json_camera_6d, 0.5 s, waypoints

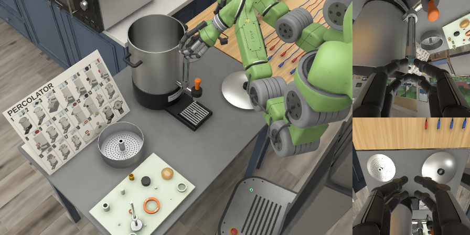R 209 -397 1516, -1 59 81, 75 54 -39, 12, tips 19 -14 146, 18 14 147, -18 14 147, -18 -14 146. L 29 -236 1304, -72 49 50, 14 80 -58, 7, tips 19 11 146, 18 -13 146, -18 -6 145, -18 5 145. Base. Camera 1256, 1 -59 -81
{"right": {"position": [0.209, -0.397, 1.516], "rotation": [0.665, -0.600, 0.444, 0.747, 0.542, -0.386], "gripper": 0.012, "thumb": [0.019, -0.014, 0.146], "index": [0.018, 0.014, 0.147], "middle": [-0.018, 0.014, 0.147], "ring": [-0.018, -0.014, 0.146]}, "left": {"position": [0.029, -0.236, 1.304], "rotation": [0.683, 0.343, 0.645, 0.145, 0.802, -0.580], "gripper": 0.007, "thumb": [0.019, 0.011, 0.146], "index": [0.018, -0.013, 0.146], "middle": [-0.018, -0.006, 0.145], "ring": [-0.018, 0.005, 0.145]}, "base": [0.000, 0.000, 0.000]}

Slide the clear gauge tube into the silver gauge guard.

{"right": {"position": [0.209, -0.397, 1.516], "rotation": [0.665, -0.602, 0.442, 0.747, 0.543, -0.385], "gripper": 0.012, "thumb": [0.019, -0.014, 0.146], "index": [0.018, 0.014, 0.147], "middle": [-0.018, 0.014, 0.147], "ring": [-0.018, -0.014, 0.146]}, "left": {"position": [0.029, -0.235, 1.305], "rotation": [0.676, 0.346, 0.651, 0.153, 0.798, -0.583], "gripper": 0.000, "thumb": [0.019, 0.011, 0.146], "index": [0.018, -0.013, 0.146], "middle": [-0.018, -0.006, 0.145], "ring": [-0.018, 0.005, 0.145]}, "base": [0.000, 0.000, 0.000]}
